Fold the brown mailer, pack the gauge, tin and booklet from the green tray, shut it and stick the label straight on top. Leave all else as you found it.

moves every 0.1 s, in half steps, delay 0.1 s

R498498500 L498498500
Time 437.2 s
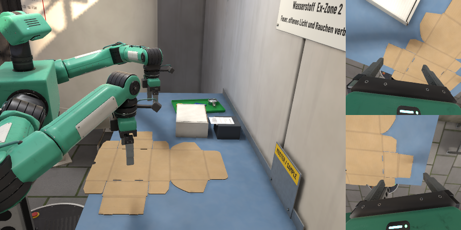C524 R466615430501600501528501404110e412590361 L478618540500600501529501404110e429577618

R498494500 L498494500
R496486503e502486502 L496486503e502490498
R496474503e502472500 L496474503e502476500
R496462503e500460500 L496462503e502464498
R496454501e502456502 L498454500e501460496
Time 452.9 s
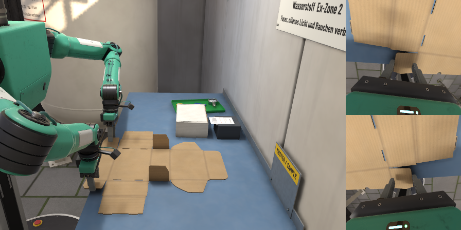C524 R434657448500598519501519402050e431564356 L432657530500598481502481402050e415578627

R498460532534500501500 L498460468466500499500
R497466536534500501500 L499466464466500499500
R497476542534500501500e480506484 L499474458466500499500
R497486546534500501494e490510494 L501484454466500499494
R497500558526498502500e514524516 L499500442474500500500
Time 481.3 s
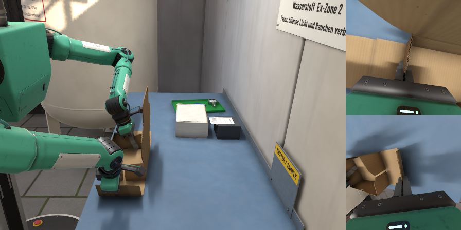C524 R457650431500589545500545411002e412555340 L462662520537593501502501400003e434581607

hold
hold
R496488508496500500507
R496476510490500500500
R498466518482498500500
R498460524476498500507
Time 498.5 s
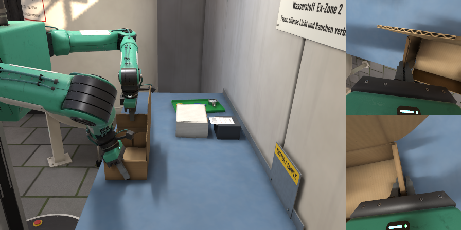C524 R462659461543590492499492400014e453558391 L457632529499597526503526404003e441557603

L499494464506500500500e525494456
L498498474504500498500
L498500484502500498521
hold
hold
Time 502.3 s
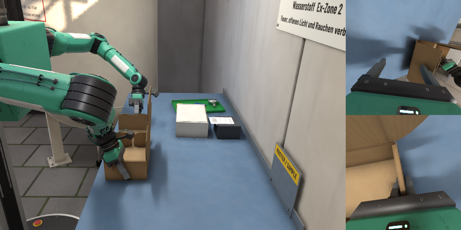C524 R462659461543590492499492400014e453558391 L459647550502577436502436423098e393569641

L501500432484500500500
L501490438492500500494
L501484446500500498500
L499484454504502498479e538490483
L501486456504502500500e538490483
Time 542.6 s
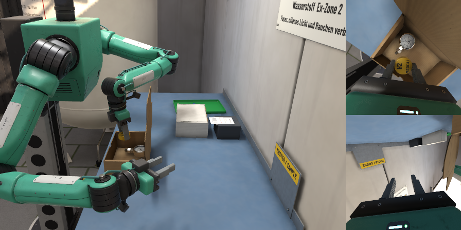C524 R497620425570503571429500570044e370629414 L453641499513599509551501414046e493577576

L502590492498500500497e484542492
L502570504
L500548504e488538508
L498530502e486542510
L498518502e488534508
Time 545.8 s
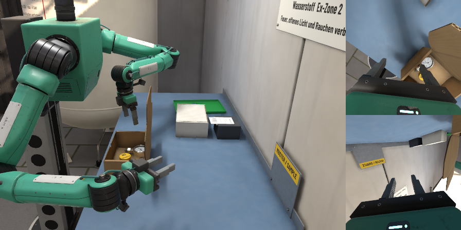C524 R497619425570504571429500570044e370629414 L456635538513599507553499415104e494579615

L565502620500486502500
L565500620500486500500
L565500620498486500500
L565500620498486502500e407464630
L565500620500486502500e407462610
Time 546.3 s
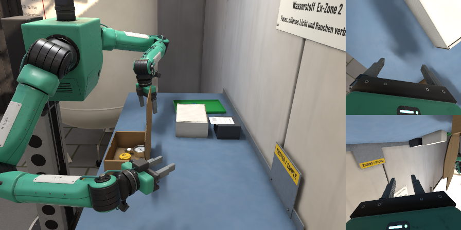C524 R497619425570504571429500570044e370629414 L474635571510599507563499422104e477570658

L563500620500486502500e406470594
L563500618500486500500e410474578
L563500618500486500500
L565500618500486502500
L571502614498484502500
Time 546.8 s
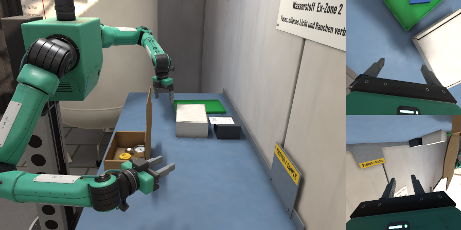C524 R497619425570504571429500570044e370628414 L492635603507600507573499431104e451562683

L586504600498486500500
L598510588500486500500e504496498
L604522578500486502500e524500488
L606532570498486502500e538510478
L592544560500486500500e544520472
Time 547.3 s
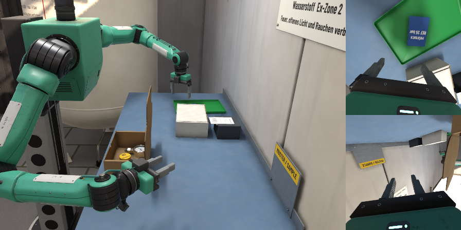C524 R497619425570504571429500570044e370629414 L516638631504600505582500442104e446561687

L576552548500488500500e544522470
L554546534500492500500
L534534520500496500500
L516518506500498498500
L504504498
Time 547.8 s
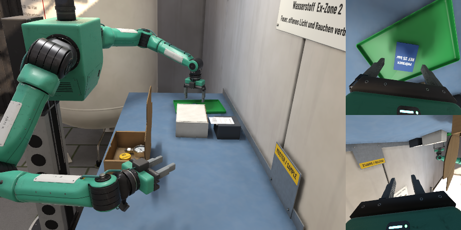C524 R497619425570504571429500570044e370628414 L535650643502600504587501450104e455566680

hold
hold
hold
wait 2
L498498498
hold
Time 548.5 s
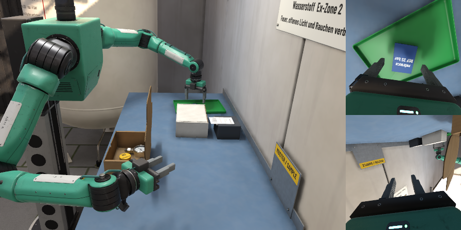C524 R497619425570504571429500570044e370628414 L536651643503600504587500450104e455566680

hold
hold
L500526498
L502552496
L502552496
L500534500500500500500
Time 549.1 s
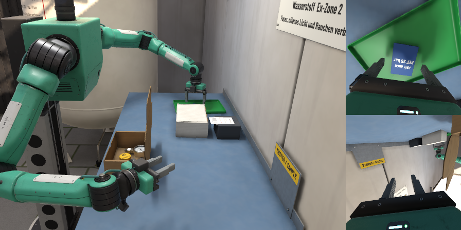C524 R497619425570504571429500570044e370628414 L536657643503600504587500451104e457569679

L498518500
L496510500
hold
hold
L498500500500500500465
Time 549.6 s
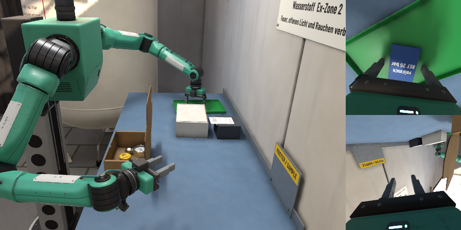C524 R497619425570504571429500570044e370628414 L537662642503600504587500451104e458571677

hold
hold
hold
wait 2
L498490500500500500507
L498476500
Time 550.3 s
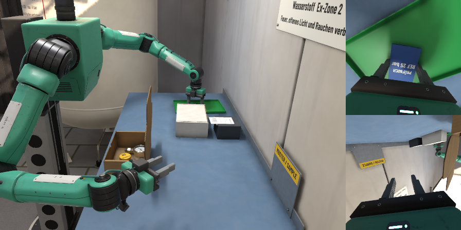C524 R497619425570504571429500570044e370628414 L537662642502600504587500451073e458571677

L496446498e494472510
L484420492500502500500e488464516
L456408474500512500500e472460526
L428414454500524500500
L408436442500530500500
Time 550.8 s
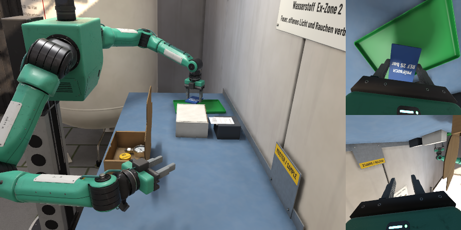C524 R497619425570504571429500570044e370629414 L532647640503600505585500447073e453564682

L396460434500530500500
L390476427498530502500
L392484423498532502500e482492510
L404492412500532502500
L416496396500532502500
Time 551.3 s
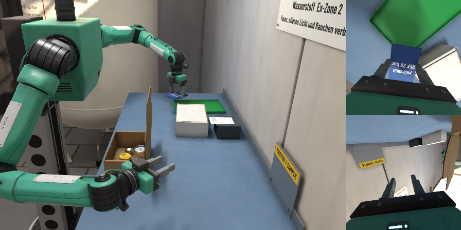C524 R497619425570504571429500570044e370629414 L505636621504600503566500425073e443560688

L427500386498532502500
L433502386498532500500
L435502386500530500500e580518442
L435500384500530500500e590514428
L435500384498532500500
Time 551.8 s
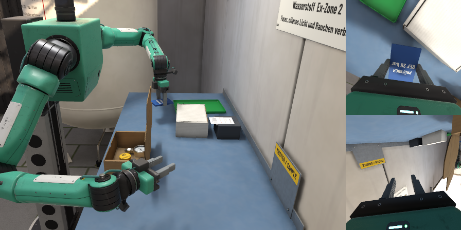C524 R497619425570504571429500570044e370629414 L485636591505600503541500409073e459564678

L435500386498532502500
L437498386498530502500
L441496382498530500500e585524372
L443494384500530500500e577520362
L445494382500526500500e565520356
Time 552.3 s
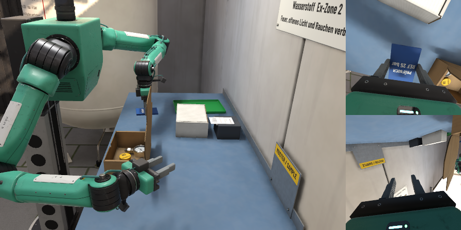C524 R497619425570504571429500570044e370629414 L468637559505600501513500401073e483571649

L455496380498514500500e547524352
L469496376e533524356
L485496374e521516362
L499498374e511510372
L505498372e501508376
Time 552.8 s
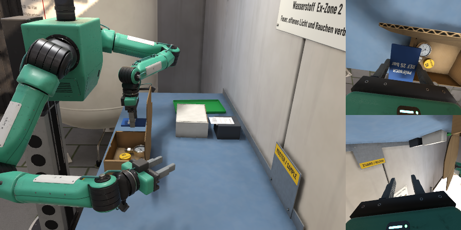C524 R497619425570504571429500570044e370628414 L459636525505600501501501400073e495577608

L507498372e493506380
L507498372e485502382
L507504376e479504392
L506538402
L504576434
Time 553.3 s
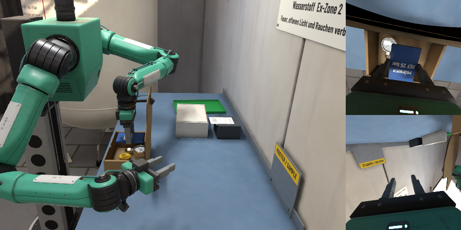C524 R497619425570504571429500570044e370628414 L460636489505600501501501400073e492578575

L504592468
L504590494
L502570504e488532500
L500548504e492518500
L498530502
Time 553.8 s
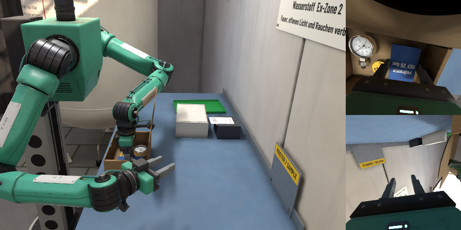C524 R497619425570504571429500570044e370628414 L461658480505600500501500400073e486589567

L500518502
L500508504
L500502504500500500510
L498500502500500500509
hold
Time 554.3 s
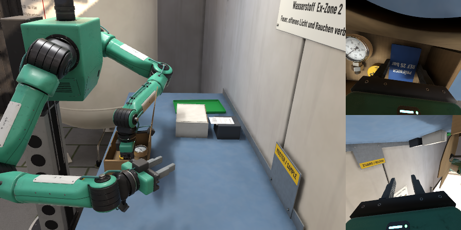C524 R497620425570504571429500570044e370628414 L461663480505600500501500400073e485591567

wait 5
L498498504
hold
hold
hold
L498458502
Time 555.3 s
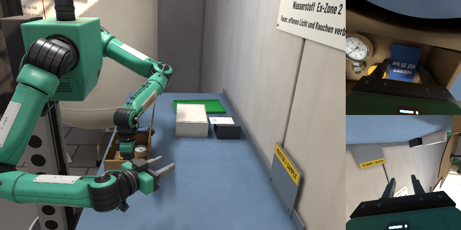C524 R497619425570504571429500570044e370628414 L461663480505600500501500400082e485591567

L496414502
L494386506e522444502
L492378516e522440504
L492398552e528450540
L490428594500502500460
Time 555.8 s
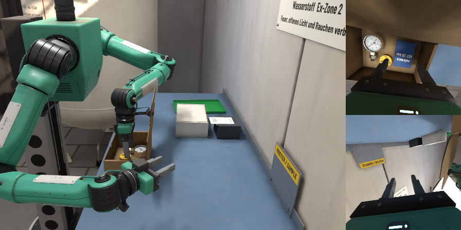C524 R497620425570503571429500570044e370629414 L460641481506600500501500400082e490580568

L491456622500510500460
L491476634498522498472
L491484638498536498500
L491484636498548496500e507470634
L495482636498554496500e497460644
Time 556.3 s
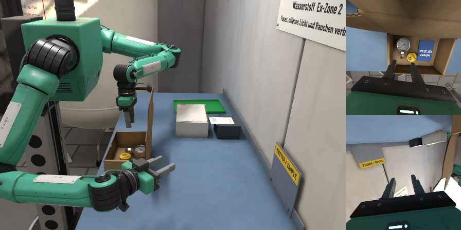C524 R497619425570504571429500570044e370629414 L458629512506600497484498401040e496574597

L505480636498554496500e483458660
L527476630496554496500e463452672
L547472624496554494500
L557468620498554494500
L561466616498554496500
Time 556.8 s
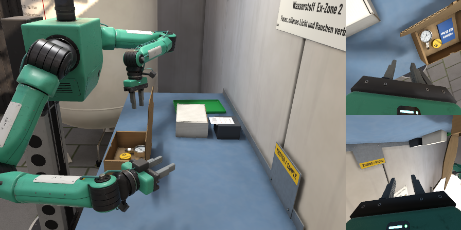C524 R497619425570503571429500570044e370629414 L463622548508599489438496422040e489562641

L567468612496554496500
L573472610496554494500
L578476606498554494500
L580478602498554494500
L578480594498552494500e430490550
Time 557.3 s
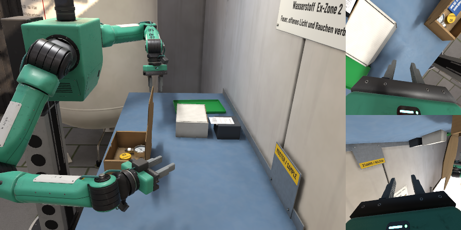C524 R497619425570504571429500570044e370629414 L483614578504598483408497462040e460554678

Re502498502 L568482584498546494500e450490532
L550488562498534496500e468494520
L532492542498522498500
L516494520500512498500
hold
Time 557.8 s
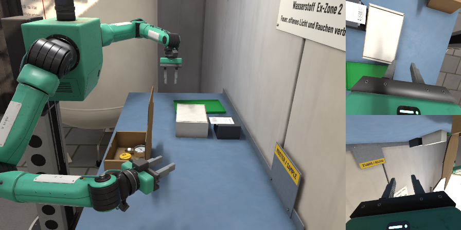C524 R497619425570504571429500570044e370629414 L499610598500598478400499498040e447552686

hold
hold
hold
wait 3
L498500498
hold
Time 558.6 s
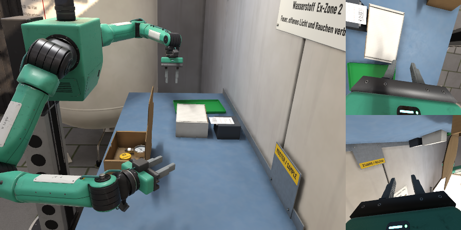C524 R497619425570504571429500570044e370629414 L500610599500598479400500500040e447552686

hold
hold
B498498500
B492491500
B483482500
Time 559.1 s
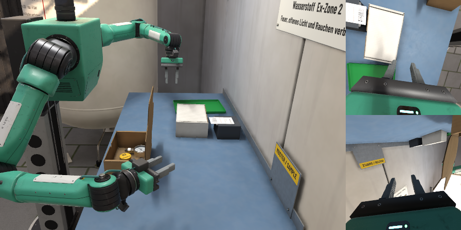C524 R497619425570504571429500570044e370629414 L499610598500598479400500500040e447552686

B475473500
B468465500
B463459499
L498498498 B459455499
B458454500
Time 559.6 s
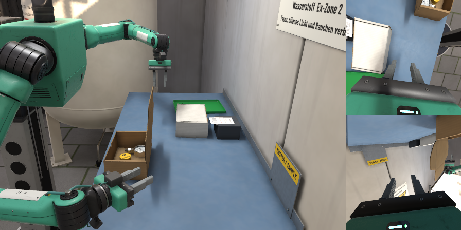C524 R480619406570504571429500570044e355629398 L483610579500598479400500500040e432552670

B459455500
B461458499
B465462499
B472469500
B479477500
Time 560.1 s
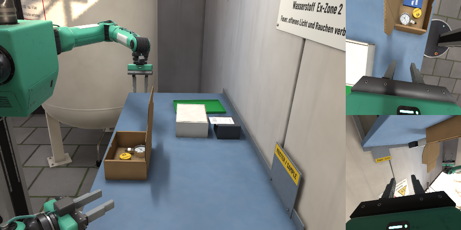C524 R459619382570503571429500570044e334629374 L461610556500598479400500500040e411552646

B487486500
hold
hold
hold
hold
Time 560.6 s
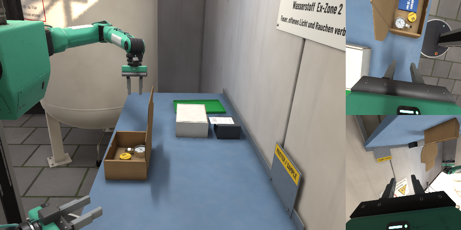C524 R455619378570504571429500570044e328629367 L457610552500598479400500500040e404552639

hold
hold
hold
hold
hold
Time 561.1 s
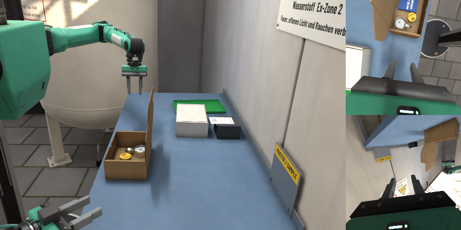C524 R454619378570504571429500570044e327629367 L457610551500598479400500500040e405552639

R498500498498502502500
R496504492496504506500
R496510484494504512500
R496518476490508518500
R496520468486512522500
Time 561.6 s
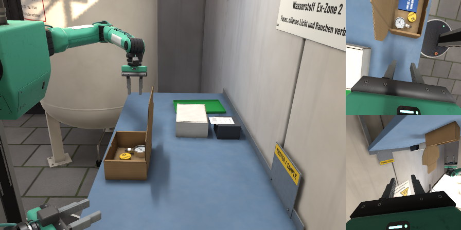C524 R454621375572511569431498572044e326626365 L457610551500598479400500500040e405552639

R496522462484514524500
R496522458480516526500
R498520454478518526500
R500516452476520526500
R504510452474522524500e496412442
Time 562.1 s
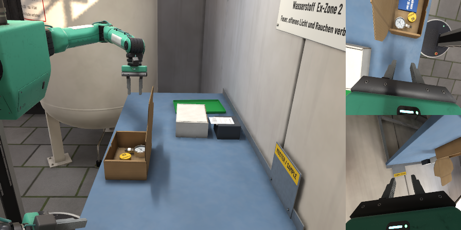C524 R454628364575540553444496583044e321612353 L457610551500598479400500500040e405552639

R510502458472520520500e508402438
R518496468474518514500e520398440
R526490482474514508500e532396444
R532486502476508502500e546398450
R542482518482504496500e560400454
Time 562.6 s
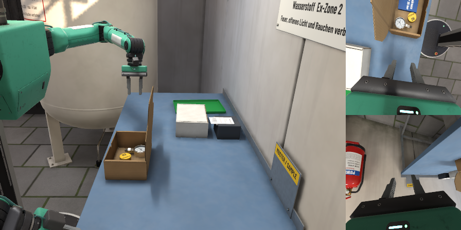C524 R459627355575560527458511590044e324585337 L457610551500598479400500500040e405552639

R556474530488502488500e574412462
R570466544494498478500e588422470
R580458560504490470500e598428476
R576456582514482468500e604444484
R564460606520472470500
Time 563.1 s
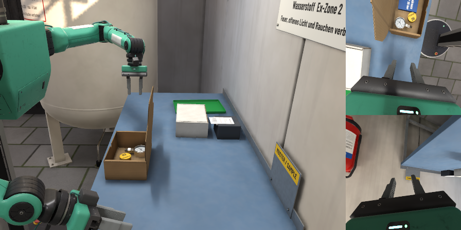C524 R478619366584547527458523588044e345562328 L457610551500598479400500500040e405552639

R542472624524462476500
R522484630526456482500e604480508 Le504500500
R504496628526454486500e600494512 Le504500498
R486506622524452492500e594502518 Le504500498
R474510612522452496500e588506520 Le504500498
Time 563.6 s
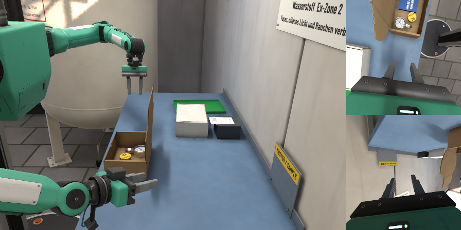C524 R487615400573521565431515571044e373555328 L457610551500598479400500500040e404552639

R464514600522454498500e580508524
R458516588520458502500e570516524
R454516576516462504500
R456514560514466504500
R462510546510472504500
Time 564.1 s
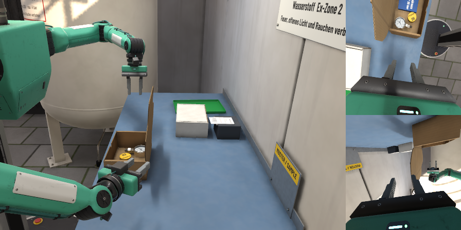C524 R477619425540508591408504540044e393557334 L457610551500598479400500500040e404551640

R470508534508480504500e530510514
R480504522506486502500e516512508
R490500510e512504506
Re508500504
R498498500
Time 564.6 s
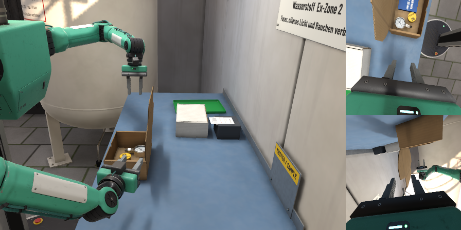C524 R472621432527503596404500527044e400560337 L457610551500598479400500500040e404551640

hold
hold
R500500508500500502500 L496494466
R502500516 L500488436
R504500518 L532488432
R506500520 L568488446500500502500
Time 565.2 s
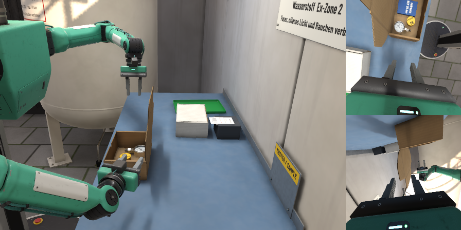C524 R472621434526503596404500527044e401560338 L457609544500598479400500500040e410551636

R506500522 L584492468500502504500
R504500522 L584496486
R500498516 L562500496
R498498510 L538502498
R498498506 L516502500
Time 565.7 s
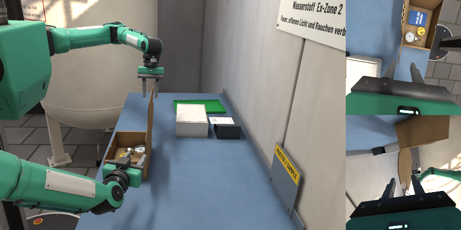C524 R474622439527503596404499527044e404561340 L477608536497598479400497501040e425551624

hold
hold
hold
hold
R512498532 L496520496e506504494
R524498562 L494542490e512514490
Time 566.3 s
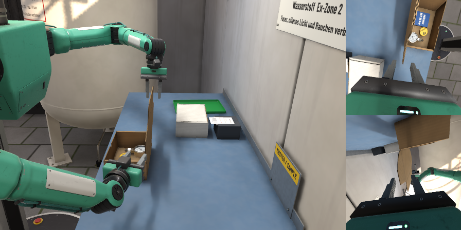C524 R474622440527503596404499527044e405561340 L480608536498598479400498501040e426552623

R520500566498500500500 L496552488e510518490
R508500550498500500490 L496548490500498500490
R492496528 L492528492500492500500
R482494510500502500478 L488506496500484500472
R488496500 L482496498500470500500
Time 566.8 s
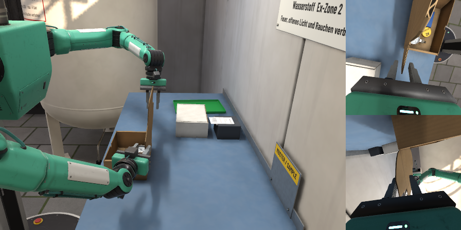C524 R477622453526504596404499526024e413564345 L479620533498598479400498496020e428556621

R498498500500500500486 L478496498500460500488
R502500500 L486498500500472500500
L496500502500490500500
hold
hold
R492498502500522498507 L490500498500480500507
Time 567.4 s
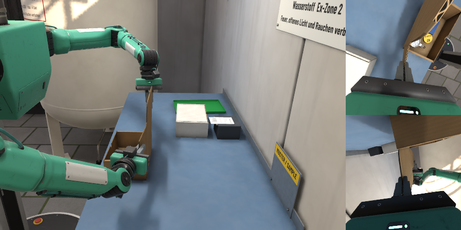C524 R477622453526504596404499526002e412564345 L476619532503598480403498475002e426555623

R488498506500542498500 L482500494502458500500
R482496508502548500500 L476500492502452500500
R484496508502542500507 L480500490500456500507e504494496
R486496508502538500500 L484498490500462502500
R488496510502534500500 L486498490502466502500
